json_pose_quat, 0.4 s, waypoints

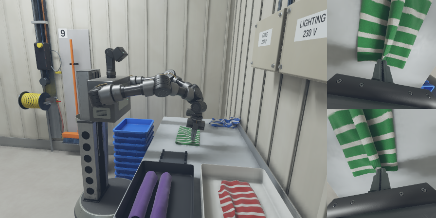R 632 -142 45, -14 0 -99, 99 -1 -14, 2. L 617 122 42, -17 0 -99, -99 1 17, 3. Base. Camera 609 -1401 558, -13 96 -25, 99 14 1
{"right": {"position": [0.632, -0.142, 0.045], "rotation": [0.050, -0.710, -0.701, 0.048], "gripper": 0.002}, "left": {"position": [0.617, 0.122, 0.042], "rotation": [0.060, 0.701, -0.709, -0.058], "gripper": 0.003}, "base": [0.000, 0.000, 0.000]}

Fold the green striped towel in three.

{"right": {"position": [0.638, -0.142, 0.032], "rotation": [0.049, -0.710, -0.701, 0.046], "gripper": 0.000}, "left": {"position": [0.623, 0.121, 0.032], "rotation": [0.060, 0.700, -0.709, -0.059], "gripper": 0.006}}
